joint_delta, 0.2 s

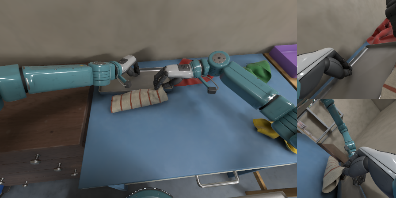R joints 54 36 -46 82 123 -60 -76, 524 -78 852, 1 62 -78, 4 78 62, 0, tips 13 40 125, 18 51 125, 5 48 126. L joints 91 22 -107 80 14 -24 92, 656 -1 808, 27 -34 -90, -83 40 -39, 0, tips 13 -40 124, 22 -48 125, 5 -50 125. Torso joints 218. Base. Head -6 54. Camera 179 -7 1262, 58 -6 -81, -10 -99 0

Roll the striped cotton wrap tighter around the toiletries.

R497501501501500500498501t504519493i502487495m500494497 L485493517489482491507500t502497500i500499500m500501500 B500500500
